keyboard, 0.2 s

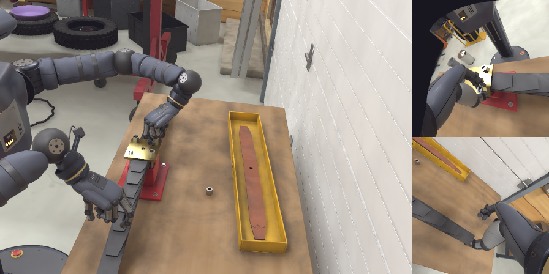R -168 691 716, 0 100 0, 100 0 -10, 61, tips 15 9 125, 24 85 126, 6 85 126, -10 40 66, -22 39 60. L -100 747 1149, 1 100 -1, 88 -1 48, 11, tips 16 -34 124, 24 -59 125, 5 -61 125, -10 -43 56, -22 -42 51. Base. Camera 892, 5 53 85, 100 -8 0

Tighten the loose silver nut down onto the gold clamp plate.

L> f1 s1 e20 x11 thumb -1 0 0 middle 0 1 -1
